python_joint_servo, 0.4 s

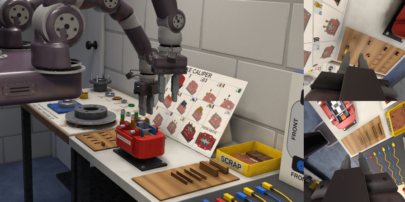R joints 1 13 35 105 0 26 -70, 393 -192 256, 1 0 -100, 94 -34 1, 28. L joints -1 69 10 65 0 36 -79, 556 178 96, -1 0 -100, -98 -18 1, 28. Torso joints 853. Base. Camera -314 -1185 557, 53 81 -25, 84 -54 4
right.servo_j([0.009, 0.221, 0.611, 1.841, -0.004, 0.457, -1.226])
right.gripper.move(0.028)
left.servo_j([-0.020, 1.210, 0.175, 1.140, 0.006, 0.621, -1.375])
left.gripper.move(0.028)
torso.move(0.853)
base.move(0.000, 0.000, 0.000)

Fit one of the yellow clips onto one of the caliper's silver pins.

left.servo_j([0.020, 1.411, 0.099, 0.918, 0.005, 0.711, -1.596])
